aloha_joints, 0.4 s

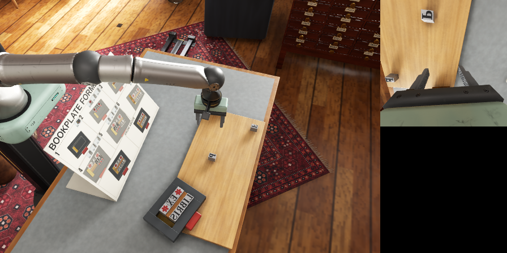R joints -7 77 32 35 -33 73 -74, 739 204 61, 0 0 -100, -99 -17 0, 74. Torso joints 594. Base. Camera 904 -435 927, -21 56 -80, 95 32 -3
[-0.130, 1.347, 0.558, 0.605, -0.570, 1.280, -1.290, 0.68, 0.594, 0.000, 0.000, 0.000]

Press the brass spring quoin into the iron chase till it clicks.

[-0.132, 1.346, 0.558, 0.606, -0.571, 1.280, -1.287, 0.68, 0.594, 0.001, 0.012, 0.000]
